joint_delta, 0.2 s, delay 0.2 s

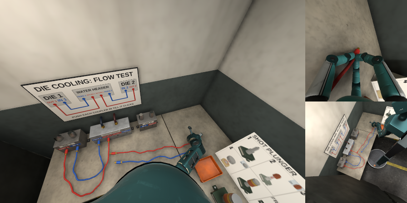R joints 43 15 66 39 -52 35, 508 -342 30, 52 -63 -59, -49 -78 40, 4, tips 0 -13 152, 5 3 148, -11 6 151. Torso joints 837. Base. Camera 110 7 851, 68 7 -73, 10 -99 0

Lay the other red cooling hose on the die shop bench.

R522564371539530424496t500513494i492495495m515491491 B500500500
